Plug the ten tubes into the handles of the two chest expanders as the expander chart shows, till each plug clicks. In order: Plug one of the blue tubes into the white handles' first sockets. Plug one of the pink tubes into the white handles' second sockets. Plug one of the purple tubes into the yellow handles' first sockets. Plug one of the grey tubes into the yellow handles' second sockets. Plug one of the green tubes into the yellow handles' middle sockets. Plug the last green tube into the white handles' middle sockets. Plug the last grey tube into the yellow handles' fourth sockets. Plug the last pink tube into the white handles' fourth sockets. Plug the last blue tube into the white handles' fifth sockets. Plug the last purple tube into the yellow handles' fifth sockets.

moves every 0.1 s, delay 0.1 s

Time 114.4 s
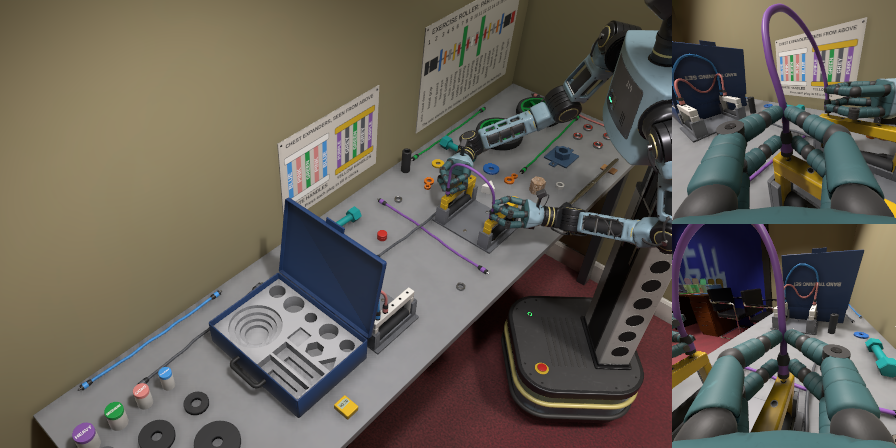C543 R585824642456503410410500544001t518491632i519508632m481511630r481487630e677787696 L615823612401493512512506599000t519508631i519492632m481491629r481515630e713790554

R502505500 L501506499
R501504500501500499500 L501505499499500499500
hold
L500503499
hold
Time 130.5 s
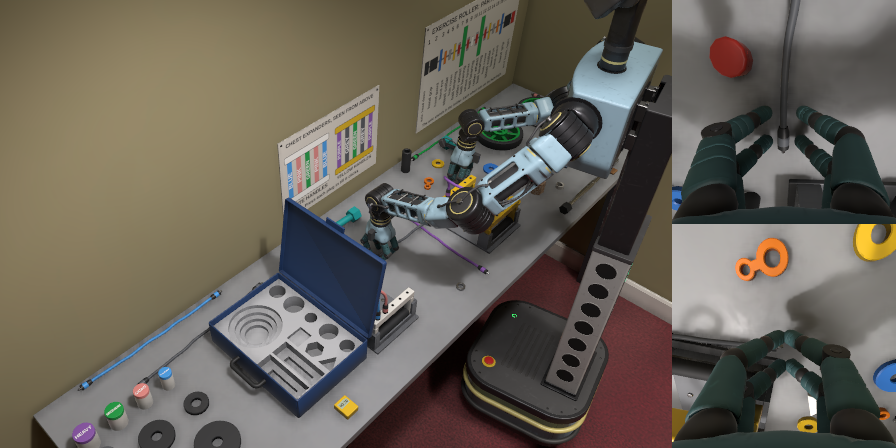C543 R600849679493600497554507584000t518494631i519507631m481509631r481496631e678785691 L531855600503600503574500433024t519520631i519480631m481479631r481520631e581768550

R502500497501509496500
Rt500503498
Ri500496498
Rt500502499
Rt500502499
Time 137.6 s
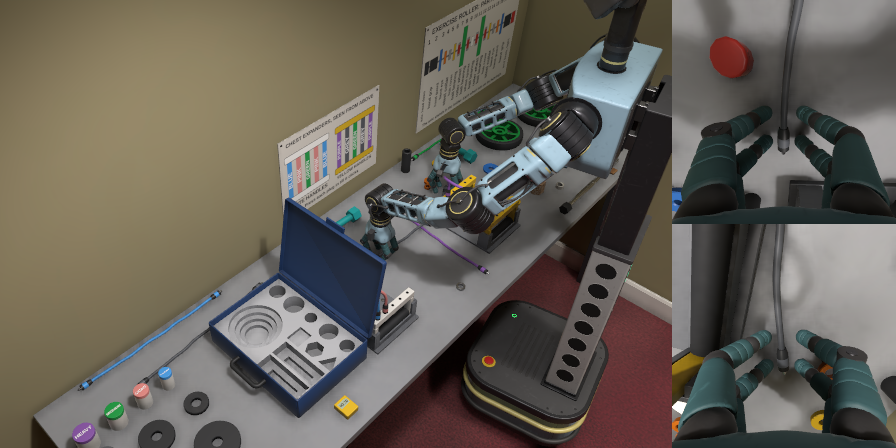C543 R588854673499600496409501542024t518480631i519520631m481520631r481480631e659775693 L531855600503600504574500433024t519520631i519480631m481479631r481520631e581768551

L502502500
hold
hold
Rt500505500i500495500m500495500r500505500 Lt500494500i500505500m500505500r500496500
hold
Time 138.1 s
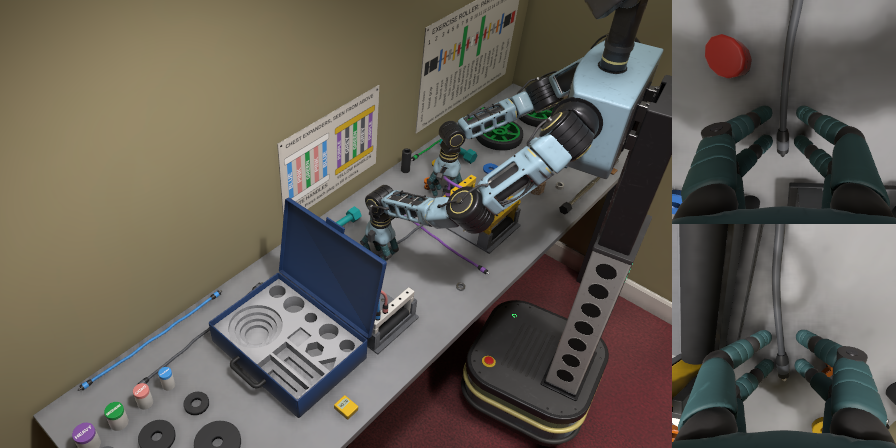C543 R588856673498600496409500542024t518480631i519520631m481520631r481480631e659775692 L531856600503600503574500433024t519520631i519480631m481479631r481520631e581769552

Rt500506500i500495500 Lt500494500i500506500m500505500r500495500
Rt500506500i500495500m500495500r500505500 Lt500494500i500506500m500505500r500495500
Rt500505500i500495500m500495500r500505500 Lt500494500i500505500m500505500r500495500
Rt500506500i500495500m500495500r500505500 Lt500494500i500506500m500505500r500495500
Rt500506500i500495500m500495500r500505500 Lt500494500i500506500m500505500r500495500
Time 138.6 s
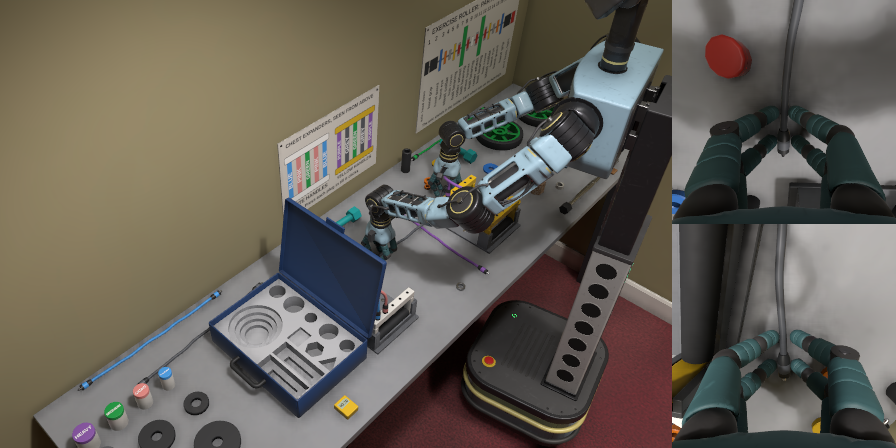C543 R588856673498600496409500542009t518488631i519513631m481515631r481484631e659775692 L531856600502600503574500433007t519511631i519488631m481485631r481515631e581769552

Rt500506500i500495500m500499500r500501500 Lt500493500i500506500m500501500r500499500
Rt500507499i500494499 Lt500492499i500508499
Ri500492499 Lt500491496i500512495m500511497r500490497
Rt500509496i500489495m500490497r500510497 Lt500480489i500528484m500526487r500474487
Rt500519490i500473485m500475488r500525488 Lt500472482i500540472m500538476r500463477
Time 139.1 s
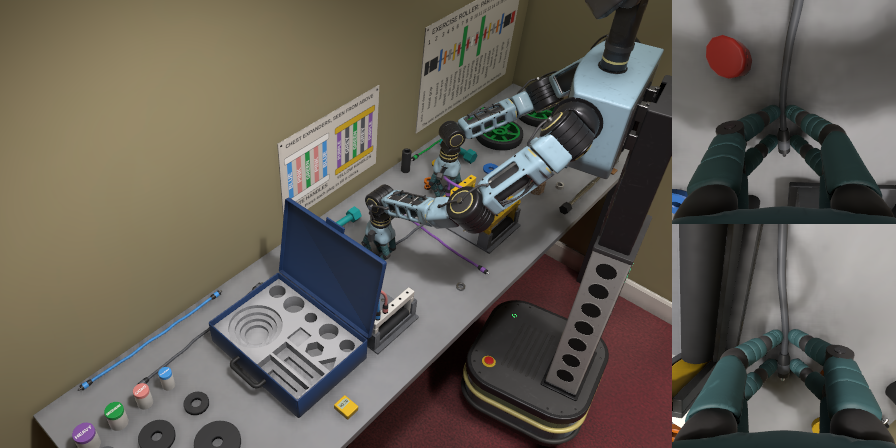C543 R588856673498600496409500542004t518492633i519512633m481514631r481485631e659775692 L531856600503600503574500433004t519508633i519489633m481486632r481514631e581769552

Rt500528482i500462473m500463476r500537477 Lt500469480i500542469m500540472r500461473
Rt500530480i500459470m500461473r500538474
Lt500470480i500541469
hold
hold
R501497500 L501497500
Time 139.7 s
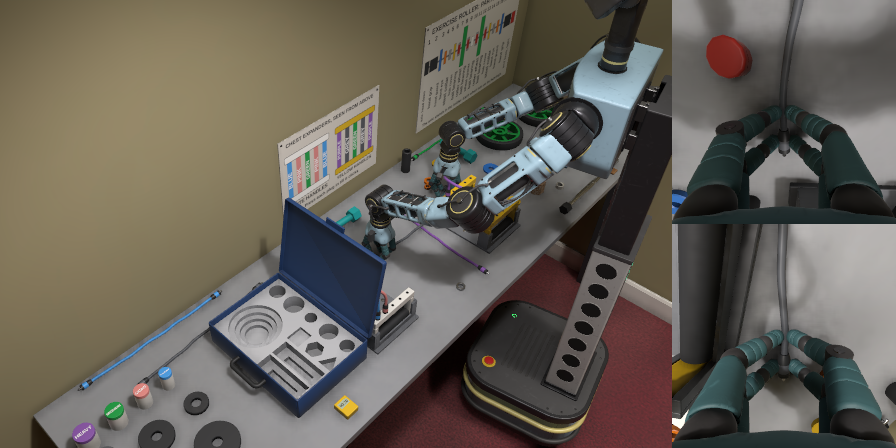C543 R588856673498600496409500542002t518493632i519511632m481512631r481488631e659775692 L531856600503600503574500433002t519508633i519490632m481488631r481512631e581769552

R502491500 L501491500
R501480501 L501480500
R502470502 L501469499501500499500
R503465501499501502500 L503462500503499499500
R503467501498502503500 L505460502506497498500
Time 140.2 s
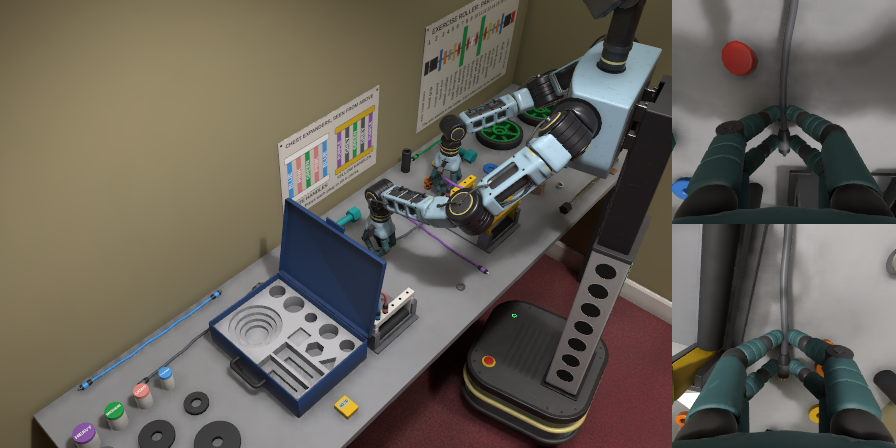C543 R587851673498600496409500542002t518493632i519511632m481512631r481488631e661775695 L531851600503600504574500433002t519508633i519490632m481488631r481512631e580767548

R502474500498503504500 L507463505511494497500
R502481499497503505500 L510467507515492496500
R502487498497504507500 L512470508517491495500
R502489498496505508500 L513471508519491494500
R502491498496505508500e514500509 L513472510520491494500
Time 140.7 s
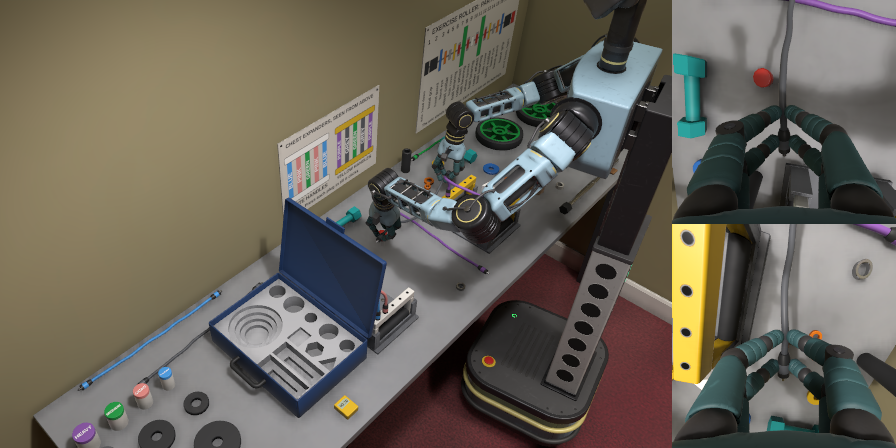C543 R588839673489599492412494547002t518493632i519510632m481512631r481488631e666774700 L535834603506597523581509442002t519508633i519490632m481488631r481512631e582763537

R502491498496505508500 L513473510520490494500
R502491498496505508500 L513473510520490495500
R502491498496505508500 L513473510520490494500
R502492498496505508500 L514473510520490494500e510489478
R502492498496505508500 L514473510520490494500
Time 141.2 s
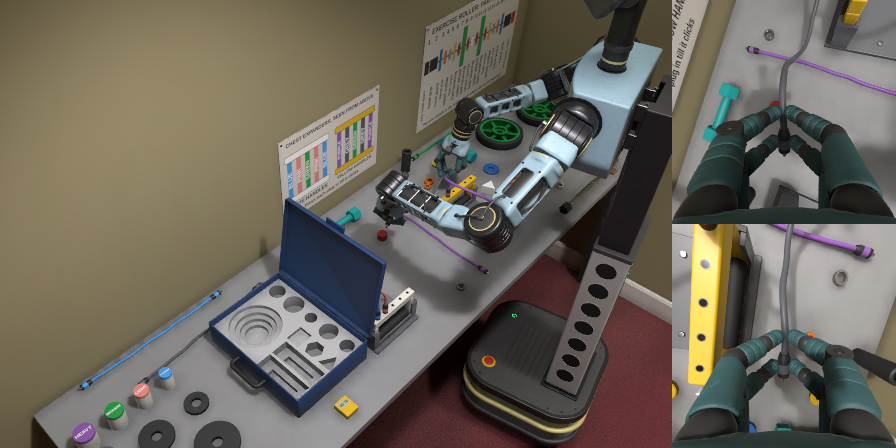C543 R588835672477596488417487554002t518493632i519510632m481512631r481488631e673775704 L540822608507585552589518458001t519508632i519490632m481488631r481512631e586759526

R502492498496505508500 L514473510520490495500
R502491498496505508500 L513473510520490495500
R502491498496505508500 L514473510520490495500
R502491498496505508500 L514473510520490494500
R502492498496505508500 L514474511520490494500
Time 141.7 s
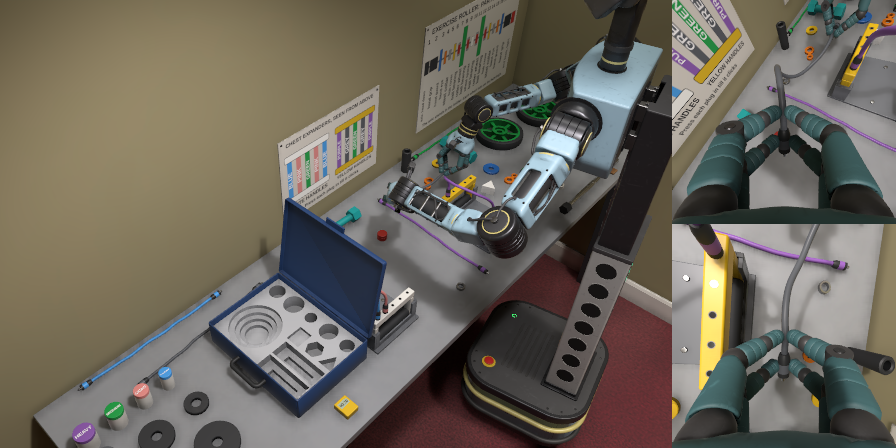C543 R588832671465593484423481561001t518493632i519510632m481512631r481488631e679776705 L545811613504568573595520476001t519507632i519490632m481488631r481512631e592754517

R502492497496505508500 L513474511520490495500
R502492498496505508500 L513474511520490496500
R502490498496505509500 L513473511520490497500
R502489498495505510500 L511472513518489499500
R502489499494505510500 L508471516515488503500
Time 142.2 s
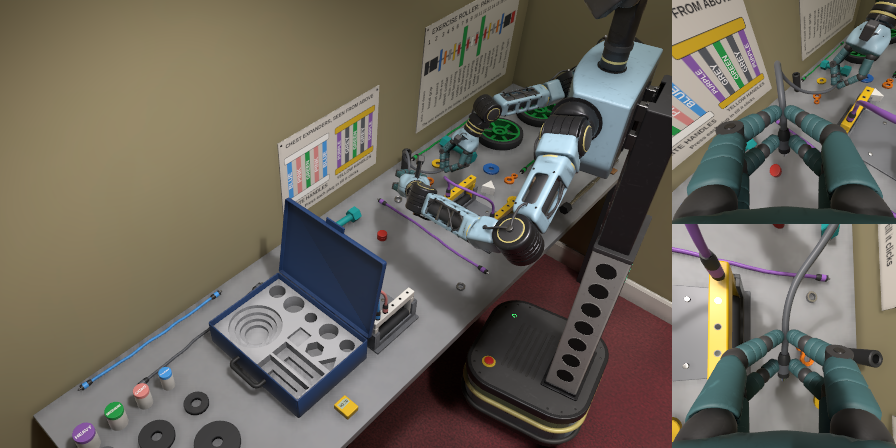C543 R588828670453587482430476568001t518493632i519510632m481512631r481488631e686777706 L550799618496544590598518496001t519507632i519490632m481488631r481512631e599755512

R502488500493506511500 L505469520512487508500
R502487500492506512500 L503468524510486511500
R501486500492506512500t500529481 L503466526508487513500
R501486500492505512500 L503467525508487513500e458456506
R501486500492505512500 L501467521507487514500e464467511
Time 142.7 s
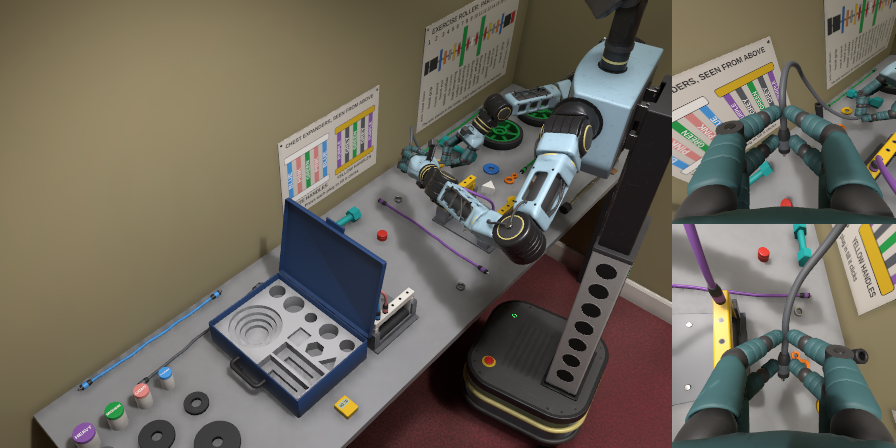C543 R588822669437574478442474577001t518493632i519510632m481512631r481488631e695778706 L552784629472524593593530520001t519507632i519490632m481489631r481512631e599752510

R501486500492505512500 L499469520506485514500
R502485500491506513500 L499469522505484515500
R502485499491506513500 L501468525504484515500
R502486499492506513500 L502469525504486514500
R501487500493505512500 L501471523504487513500
